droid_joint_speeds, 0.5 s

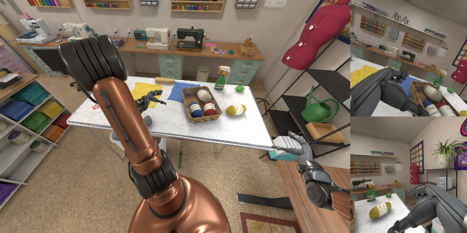R joints 0 37 -4 119 -48 -49 61, 549 -33 243, 24 84 -49, 94 -8 32, 81, tips 13 -10 103, 18 89 104, 3 90 105, -11 90 102. L joints 82 7 -2 137 109 69 -89, 268 502 265, 89 -32 -33, -35 -93 -4, 81, tips 13 10 103, 18 -89 104, 3 -89 105, -11 -90 102. Torso joints 284. Camera 26 61 712, 37 50 -78, 80 -60 0

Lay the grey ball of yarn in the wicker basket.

[0.00, -0.01, 0.01, 0.00, 0.00, 0.02, 0.01, 0.00, 0.000, 0.000, 0.000, 0.000, 0.000, 0.000, 0.000, 0.000, 0.000, 0.000, 0.000, 0.000, 0.02, -0.02, 0.02, -0.01, -0.01, -0.01, 0.02, 0.00, 0.000, 0.000, 0.000, 0.000, 0.000, 0.000, 0.000, 0.000, 0.000, 0.000, 0.000, 0.000, -0.046]
